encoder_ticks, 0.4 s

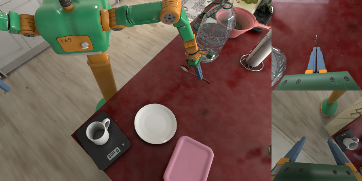R joints 149 47 -129 85 -54 102 -152, 346 -251 299, 0 0 -100, 0 100 0, 80. L joints -37 119 -64 87 -82 -23 68, 181 593 37, 28 41 -87, 82 -57 0, 2. Torso joints 881. Camera 662 242 755, -51 0 -86, 6 100 -4
3745,2580,580,3015,1432,3212,324,80,1627,3397,1320,3036,1121,1787,2821,2,881

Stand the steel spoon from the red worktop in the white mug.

3745,2580,580,3014,1431,3212,323,80,1699,3546,1172,3143,1046,1618,2889,0,881
